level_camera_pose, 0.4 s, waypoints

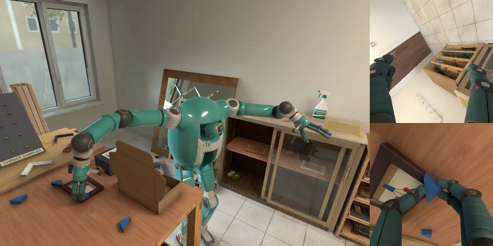R -407 599 689, -17 98 -1, 14 1 -99, 18, tips 0 -17 145, 12 17 147, -12 18 146. L 733 507 1057, 71 62 -34, -19 63 75, 126, tips 0 75 145, 12 -74 147, -12 -74 147. Base. Camera 637, 1 38 93, 100 -2 0
R398650422483598499514501401018t500500500i500500500m500500500 L683627514571562466481563575126t500500500i500500500m500500500 B500500500

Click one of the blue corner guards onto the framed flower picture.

R398650423483598499514501401003t500503499i500497499m500498499
